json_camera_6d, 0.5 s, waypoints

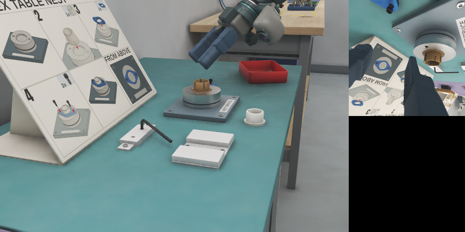R 72 -132 921, -67 75 -1, 35 30 -89, 54. Camera 297, -2 -94 -35
{"arm": {"position": [0.072, -0.132, 0.921], "rotation": [0.659, 0.593, 0.463, 0.349, 0.304, -0.886], "gripper": 0.054}}

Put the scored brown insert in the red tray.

{"arm": {"position": [0.058, -0.100, 0.837], "rotation": [0.729, 0.585, 0.356, 0.172, 0.348, -0.922], "gripper": 0.054}}
